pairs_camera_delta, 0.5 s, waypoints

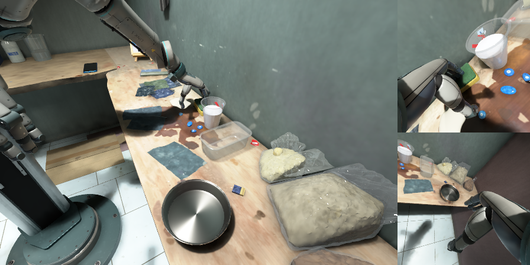R -271 2 250, -2 78 62, 99 10 -10, 93, tips 15 -10 122, 21 103 119, 4 105 123, -13 105 119, -28 101 98. L -15 -116 754, -2 78 63, -95 19 -25, 84, tips 15 2 122, 21 -96 121, 4 -98 123, -12 -97 120, -28 -96 101. Camera 422, 2 -78 -62

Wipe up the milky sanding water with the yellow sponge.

R: position x=+0 y=+0 z=+0 rotation rx=-0.1 ry=-0.1 rz=+0.0 | L: position x=-27 y=+7 z=-6 rotation rx=-0.1 ry=-0.1 rz=+0.1 grip=-1 thumb thumb_x=+0 thumb_y=-1 thumb_z=+0 index index_x=+0 index_y=+0 index_z=+0 middle middle_x=+0 middle_y=+2 middle_z=+0 ring ring_x=+0 ring_y=+0 ring_z=+0 little little_x=+0 little_y=+1 little_z=+0
